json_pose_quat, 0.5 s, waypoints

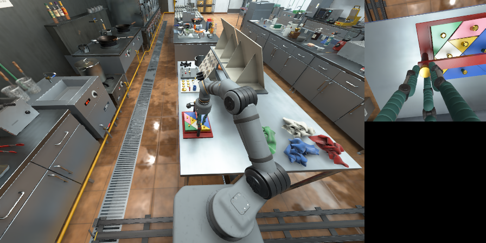R 573 24 981, 0 0 -100, 82 57 0, 26. Base. Camera 18 166 1634, 66 -2 -75, -3 -100 0
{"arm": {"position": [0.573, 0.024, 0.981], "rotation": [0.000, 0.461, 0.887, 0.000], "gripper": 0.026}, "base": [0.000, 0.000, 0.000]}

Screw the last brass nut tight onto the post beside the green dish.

{"arm": {"rotation": [0.002, 0.871, 0.491, 0.001], "gripper": 0.023}}
